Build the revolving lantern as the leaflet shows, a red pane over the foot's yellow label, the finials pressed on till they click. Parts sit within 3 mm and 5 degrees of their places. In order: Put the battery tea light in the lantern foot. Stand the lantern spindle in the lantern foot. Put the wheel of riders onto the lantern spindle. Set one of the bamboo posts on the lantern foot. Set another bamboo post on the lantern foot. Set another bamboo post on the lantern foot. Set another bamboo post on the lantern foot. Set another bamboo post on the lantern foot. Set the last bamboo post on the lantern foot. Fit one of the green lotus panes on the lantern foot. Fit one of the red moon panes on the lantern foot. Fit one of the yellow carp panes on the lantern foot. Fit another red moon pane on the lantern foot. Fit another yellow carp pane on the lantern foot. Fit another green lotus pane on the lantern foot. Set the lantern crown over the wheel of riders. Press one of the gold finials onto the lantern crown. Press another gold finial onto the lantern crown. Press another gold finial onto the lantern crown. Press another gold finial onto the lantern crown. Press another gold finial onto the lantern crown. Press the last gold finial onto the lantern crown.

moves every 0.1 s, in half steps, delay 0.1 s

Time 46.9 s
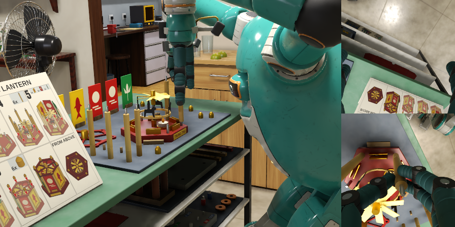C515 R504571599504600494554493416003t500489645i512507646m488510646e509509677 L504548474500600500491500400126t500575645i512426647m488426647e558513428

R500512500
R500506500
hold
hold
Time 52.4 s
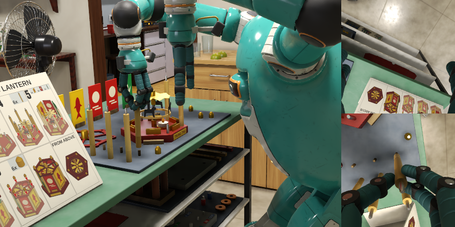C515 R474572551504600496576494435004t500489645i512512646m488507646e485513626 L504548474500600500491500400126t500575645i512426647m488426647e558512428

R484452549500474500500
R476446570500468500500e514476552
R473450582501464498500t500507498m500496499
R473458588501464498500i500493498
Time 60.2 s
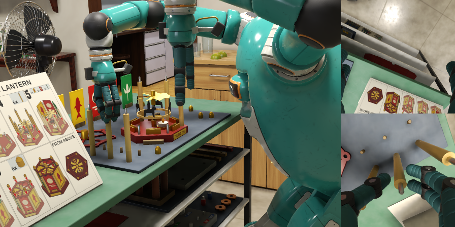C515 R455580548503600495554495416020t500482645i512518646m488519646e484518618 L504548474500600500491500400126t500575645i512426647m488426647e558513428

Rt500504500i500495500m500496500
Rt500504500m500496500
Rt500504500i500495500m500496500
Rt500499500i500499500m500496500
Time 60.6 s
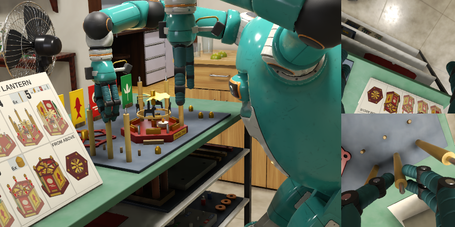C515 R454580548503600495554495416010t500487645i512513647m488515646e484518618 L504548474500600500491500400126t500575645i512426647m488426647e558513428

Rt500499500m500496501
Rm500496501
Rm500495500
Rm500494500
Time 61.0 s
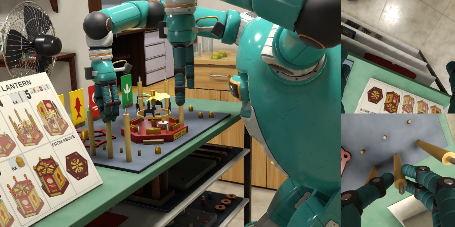C515 R454580548503600495554495416009t500486646i512512647m488511647e484518618 L504548474500600500491500400126t500575645i512426647m488426647e558513428

Rt500502499i500498499m500498499
R500494500t500506497i500496498m500497498
R500484500t500506498i500496499m500499498
R500468500t500506498m500497498
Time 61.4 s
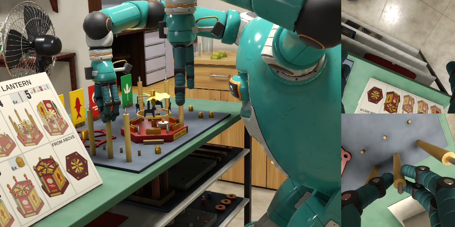C515 R454580548503600495554495416006t500487645i512511646m488508647e484518618 L504548474500600500491500400126t500575645i512426647m488426647e558513428

R501458502t500506498i500496499
R502456513501504498500i500494498m500496499
R504458530501506498500
R508460559500510500500
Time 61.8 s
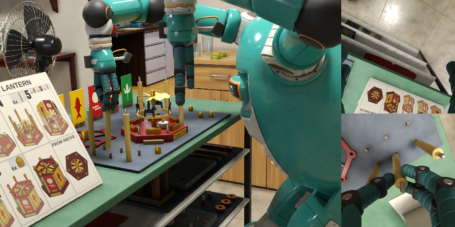C515 R455571549503600495553494416005t500488645i512512647m488508646e485514619 L504548474500600500491500400126t500575645i512426647m488426647e558513428

R510458580498514499500e514470583
R512466595498514499500e519472593
R513476601500514500500t500507497i500493497m500496498
R515488602501516498500t500506498i500494498m500497499
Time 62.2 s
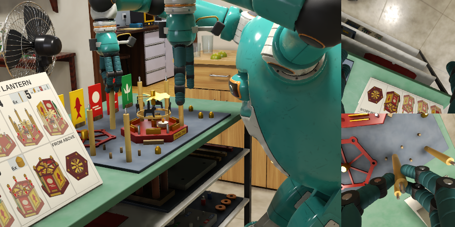C515 R457563565502600494546494411004t500488645i512511647m488507646e488508635 L504548474500600500491500400126t500575645i512426647m488426647e558512428

R517494602501516498500i500493497
R515504600499514498500i500494498m500498499e539500590
R512510589499512498500
R509512569501510498500
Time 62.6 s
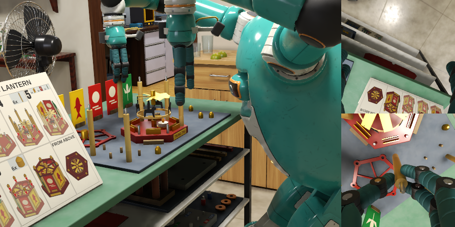C515 R460562587502600493535493407004t500488645i512511647m488507646e495508656 L504548474500600500491500400126t500575645i512426647m488426647e558513428

R506514545500506500500
R503512526500504500500
R501506513
R501502504
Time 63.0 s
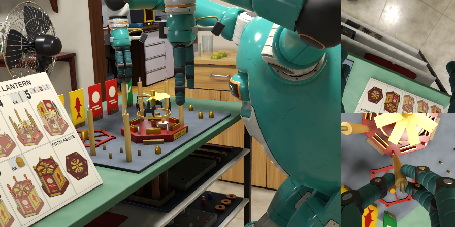C515 R462564599502600492530492405004t500489645i512511647m488507646e500510666 L504548474500600500491500400126t500575645i512426647m488426647e558513428

hold
hold
R503504503
R505508504
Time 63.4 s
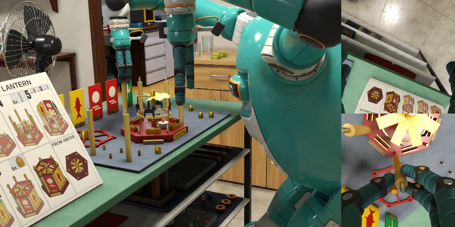C515 R462565599502600492530492405004t500489645i512511647m488507646e500510666 L504548474500600500491500400126t500575645i512426647m488426647e558513428

R503512503
R502516501t500505498i500493497m500498500
R498520499
R496522499
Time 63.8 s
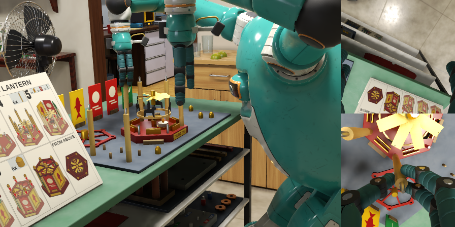C515 R463568600502600492529492405004t500489645i512511647m488507646e500511667 L504548474500600500491500400126t500575645i512426647m488426647e558513428

R494524498
R496526499
R498520501
R498512499
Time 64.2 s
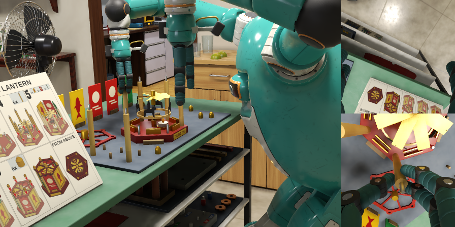C515 R462573600502600493530492405004t500488645i512511646m488507647e499513667 L504548474500600500491500400126t500575645i512426647m488426647e558513428

R500506500
R500502500
hold
hold
Rt500503499i500496499m500499500
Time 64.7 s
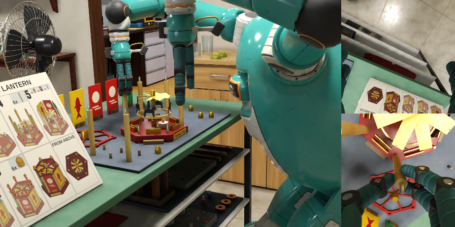C515 R462574600502600492530492405004t500488645i512511646m488507647e499514667 L504548474500600500491500400126t500575645i512426647m488426647e558513428

R500498500t500500501i500499500m500499500
Rt500498500i500502500m500502500
R500498500t500497500i500503500m500503500
R500494500t500496499i500504499m500505499
R500490500t500492500i500508500m500512500e502490499
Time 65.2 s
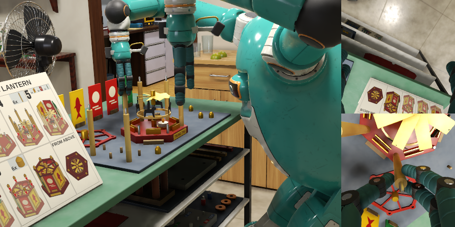C515 R462574600502600493530492405008t500486646i512513647m488508647e499514667 L504548474500600500491500400126t500575645i512426647m488426647e558513428

R500486500t500485500i500515500m500519500e503484497
R500478500t500488500i500512500e504486499
R500464500m500510500
R499452498500502500500
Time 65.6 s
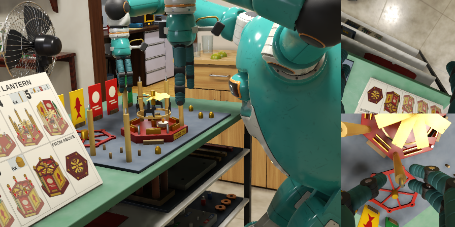C515 R462570600502600492530492405034t500474645i512525647m488524647e500511667 L504548474500600500491500400126t500575645i512426647m488426647e558513428

R495450490502508501500
R488454476502516499500
R476458454500524500500
R467464434500530500500
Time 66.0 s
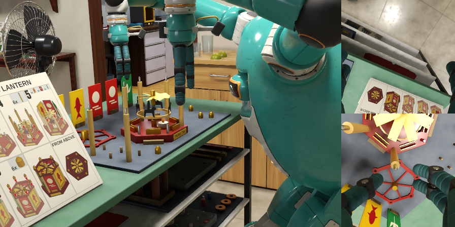C515 R460560597502600493523493403040t500471645i512528646m488528647e499508664 L504548474500600500491500400126t500575645i512426647m488426647e558513428

R466478424502532501500e467482420
R463492417502534501500e470484415
R463508417502534501500
R463522417502534501500
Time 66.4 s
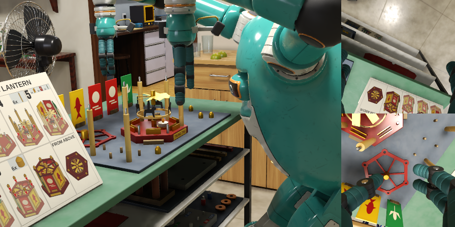C515 R452555581500600493500493400040t500471645i512528646m488528647e492504647 L504548474500600500491500400126t500575645i512426647m488426647e558513428

R467532420499534502500
R472540423499532502500
R478542438500528500500
R484540454500524500500e491514445
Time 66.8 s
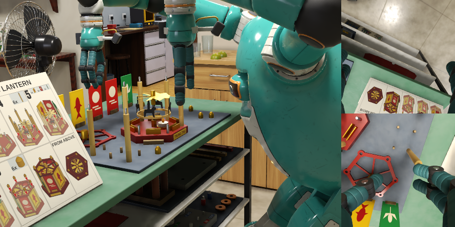C515 R445561563499600494474494404040t500471645i512528646m488528647e487507628 L504548474500600500491500400126t500575645i512426647m488426647e558513428

R488530470499516502500
R495520482499510502500
R498510493
hold
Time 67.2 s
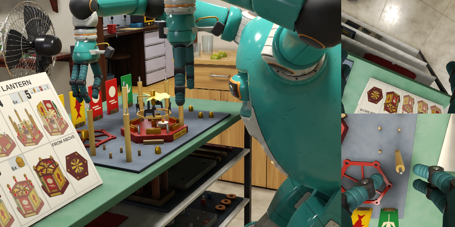C515 R443568556499600495461495408040t500471645i512528646m488528647e486510620 L504548474500600500491500400126t500575645i512426647m488426647e558513428

hold
R500500500
R500502500t500504500i500496500m500496500
R498508499m500495500
R498518499t500504500i500495500m500495500
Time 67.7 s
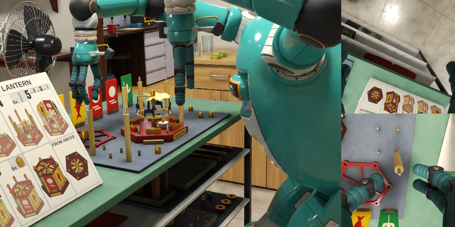C515 R442569556498600495461494408039t500472645i512527646m488527647e486511620 L504548474500600500491500400126t500575645i512426647m488426647e558513428

R498534499t500504500i500496500m500495500
R500546500t500504500i500496500m500495500
R500544500t500504500i500496500m500495500
R500534500t500504500i500496500m500495500
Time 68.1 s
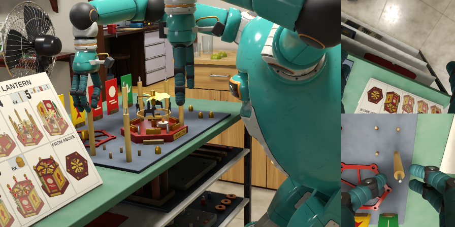C515 R442575556498600495461495408028t500477645i512522646m488521647e485514620 L504548474500600500491500400126t500575645i512426647m488426647e558513428

R500518500t500504500i500496500m500495500
Rt500504500i500496500m500495500
R500500500t500504500i500496500m500495500
Rt500504500i500496500m500495500
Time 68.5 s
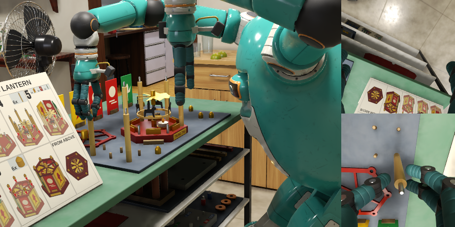C515 R442580556498600495461495408018t500482645i512517646m488515647e484517620 L504548474500600500491500400126t500575645i512426647m488426647e558513428

Rt500504500i500496500m500495500
Rt500504500i500496500m500495500
Rt500504500i500496500m500495500
Rt500504500i500495500m500495500
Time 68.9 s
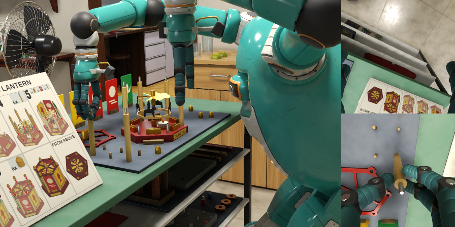C515 R442580556498600495461494408008t500486645i512513646m488510647e484517621 L504548474500600500491500400126t500575645i512426647m488426647e558513428

Rt500501499i500499499m500498499
Rt500505498i500497498m500496498
R500500500t500508496i500494497m500494497
R500494500t500509496i500493497m500494497
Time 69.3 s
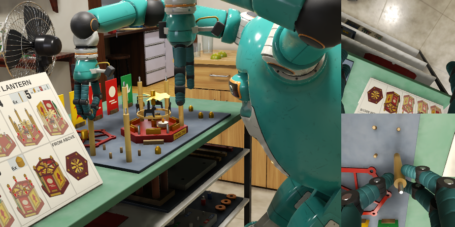C515 R442580556498600495461494408006t500487645i512512646m488508647e484517620 L504548474500600500491500400126t500575645i512426647m488426647e558513428

R500484500t500509496i500492497
R500470500
R502460501m500497499e507476498
R511460505e507472506
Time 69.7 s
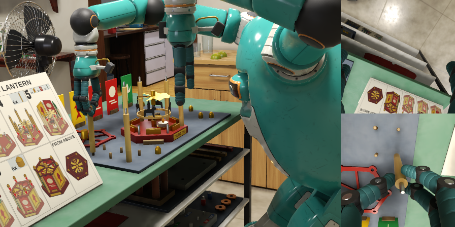C515 R442577556498600495461495408003t500489644i512512646m488505645e485515620 L504548474500600500491500400126t500575645i512426647m488426647e558513428

R523466513e509470521
R545468525e510470545
R565468535
R578470541
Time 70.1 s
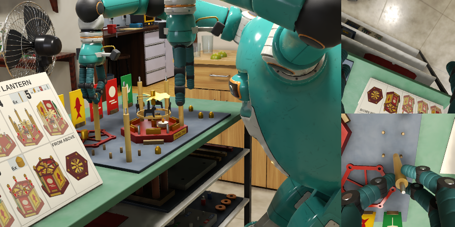C515 R448569558498600495461494408003t500489644i512512646m488505646e487509626 L504548474500600500491500400126t500575645i512426647m488426647e558513428

R584476543500500500500
R587482544e526472568
R587490544e529476566
R587494544e529482565
